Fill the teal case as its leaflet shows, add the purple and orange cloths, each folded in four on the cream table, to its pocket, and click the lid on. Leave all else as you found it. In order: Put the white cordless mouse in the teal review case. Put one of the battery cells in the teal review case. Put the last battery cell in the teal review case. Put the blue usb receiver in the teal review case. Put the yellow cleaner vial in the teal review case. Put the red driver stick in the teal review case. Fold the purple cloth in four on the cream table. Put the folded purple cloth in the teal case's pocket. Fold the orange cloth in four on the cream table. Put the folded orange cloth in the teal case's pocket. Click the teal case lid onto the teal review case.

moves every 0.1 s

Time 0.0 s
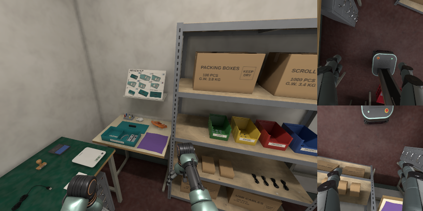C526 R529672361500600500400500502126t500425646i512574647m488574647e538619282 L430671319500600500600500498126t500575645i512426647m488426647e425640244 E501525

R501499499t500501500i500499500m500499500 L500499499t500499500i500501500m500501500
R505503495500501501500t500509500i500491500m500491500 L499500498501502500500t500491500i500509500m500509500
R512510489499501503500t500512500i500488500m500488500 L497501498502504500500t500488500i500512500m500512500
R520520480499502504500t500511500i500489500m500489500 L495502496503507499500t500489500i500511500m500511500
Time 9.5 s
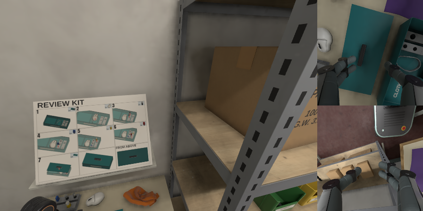C526 R562689267505598518400504507039t500471646i512527647m488527647e562623178 L409678308515599506539500408065t500542646i512460647m488460647e382620227 E501526

E551559
E572583
E577588
E561570
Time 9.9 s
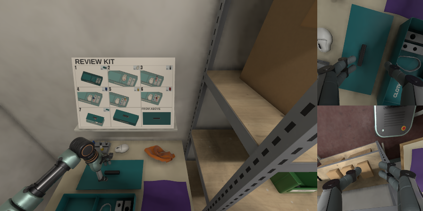C539 R569683255509598516404504526039t500471646i512527647m488527647e551617167 L427673325516599503520500402065t500542646i512460647m488460647e385615251 E512539

hold
hold
hold
hold
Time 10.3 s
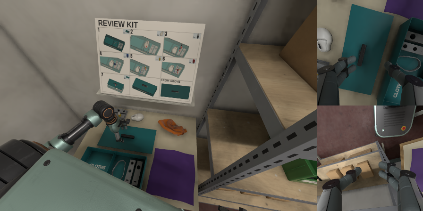C550 R572679245511598515409504542039t500471646i512527647m488527647e541613161 L444668337516599501504500400065t500542646i512460647m488460647e390611271 E522550

hold
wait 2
Lt500517500i500504500m500504500
hold
Lt500516500
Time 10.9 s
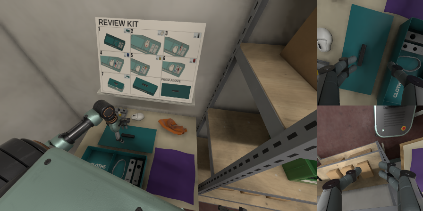C550 R572679244511598515409504542039t500471646i512527647m488527647e541613161 L445668337516599501504500400075t500554646i512462647m488462647e390611272 E522550

Lt500509499
hold
hold
hold
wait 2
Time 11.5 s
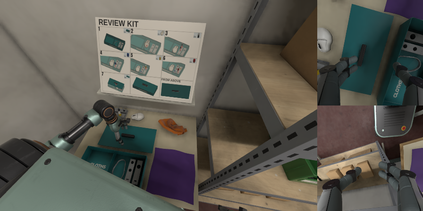C550 R572679244511598515409504542039t500471646i512527647m488527647e541613161 L445668337516599501504500400082t500562645i512463647m488463647e390611272 E522550

L503502509504500495500
L506505521507500490500
L509508534510500487500
L512510543510500486500
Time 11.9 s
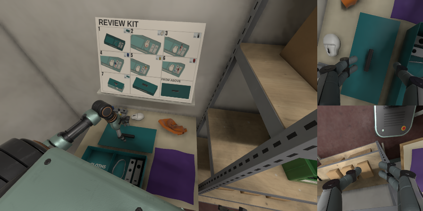C550 R572679245511598515409504542039t500471646i512527647m488527647e541613161 L447670346527596509504508400082t500562645i512463647m488463647e390610273 E522550

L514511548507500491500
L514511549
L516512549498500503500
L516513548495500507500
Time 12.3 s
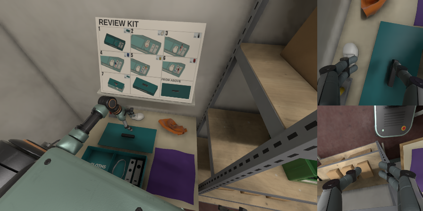C550 R573679244511598515409504542039t500471646i512527647m488527647e541613161 L453676366534593513505512401082t500562645i512463647m488463647e407619284 E522550

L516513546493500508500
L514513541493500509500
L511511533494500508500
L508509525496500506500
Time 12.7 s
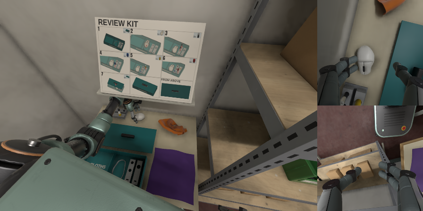C550 R572679244511598515409504542039t500471646i512527647m488527647e540613161 L458681383524597503503502400082t500562645i512463647m488463647e430616303 E522550

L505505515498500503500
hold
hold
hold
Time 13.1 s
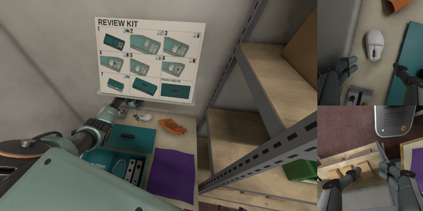C550 R572679244511598515409504542039t500471646i512527647m488527647e540613160 L460683387521598501503500400082t500562645i512463647m488463647e435613309 E522550

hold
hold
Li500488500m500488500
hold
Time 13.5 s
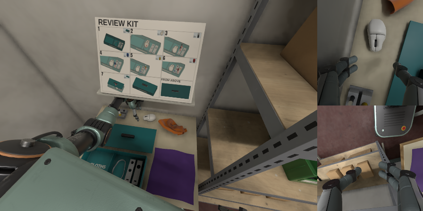C550 R572679244511598515409504542039t500471646i512527647m488527647e540613161 L460683387521598501503500400084t500562645i512461647m488461647e435613309 E522550

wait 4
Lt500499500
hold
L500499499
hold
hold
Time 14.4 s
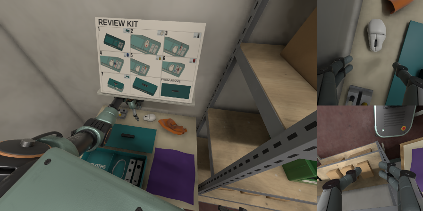C550 R572679244511598515409504542039t500471646i512527647m488527647e540613161 L460683387521598501503500400093t500561645i512452647m488452647e435613309 E522550

L512499496500499502500
L527499493500499504500
L542499490499499506500
L549498488499499506500
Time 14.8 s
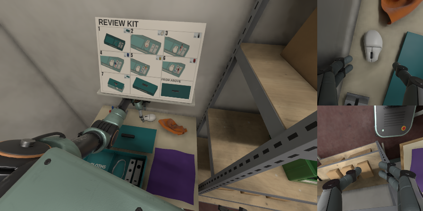C550 R572679244511598515409504542039t500471646i512527647m488527647e541613161 L472683384515599500505500400093t500561645i512452647m488452647e442614308 E522550

L544498489500499506500
L532499492500499504500
L515499496500500502500
hold
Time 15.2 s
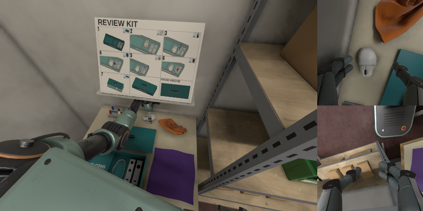C550 R572679244511598515409504542039t500471646i512527647m488527647e540613161 L482683382511599500505500400093t500561645i512452647m488452647e452614306 E522550

hold
hold
hold
hold
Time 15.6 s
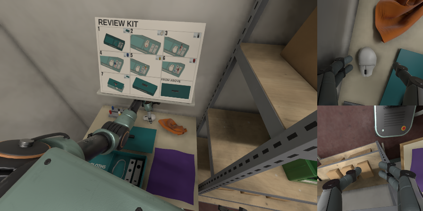C550 R572679244511598515409504542039t500471646i512527647m488527647e540613161 L483683382511599500505500400093t500561645i512452647m488452647e453615306 E522550

L498506498500499500500t500501500
L497514498
L496518498
L498517499t500501500
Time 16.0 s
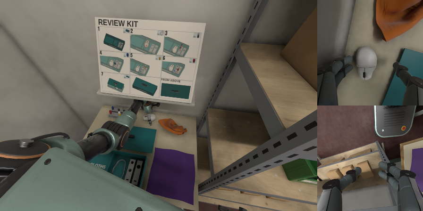C550 R572679244511598515409504542039t500471646i512527647m488527647e540613161 L481689381511599500506500400094t500562645i512452647m488452647e453614307 E522550

L499516499
L500513499
L499508499
hold
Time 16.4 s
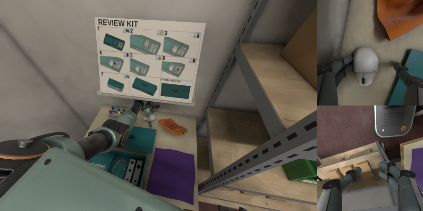C550 R572679244511598515409504542039t500471646i512527647m488527647e540613161 L481694381511599500506500400094t500563645i512452647m488452647e453613308 E522550

hold
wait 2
Li500509500m500509500
Li500514500m500514500
hold
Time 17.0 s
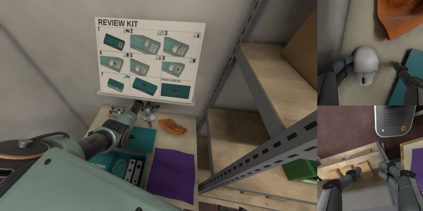C550 R572679244511598515409504542039t500471646i512527647m488527647e540613161 L481694381511599500506500400088t500563645i512458647m488458647e453613308 E522550

Li500511500m500511500
Li500511500m500510500
Li500510500m500510500
Lt500501500i500510500m500510500
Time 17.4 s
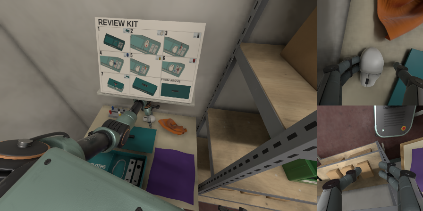C550 R572679244511598515409504542039t500471646i512527647m488527647e540613161 L481694381511599500506500400075t500563645i512471647m488471647e453613308 E522550

Li500510499m500510499
Li500508499m500508499
hold
Li500503500m500503500
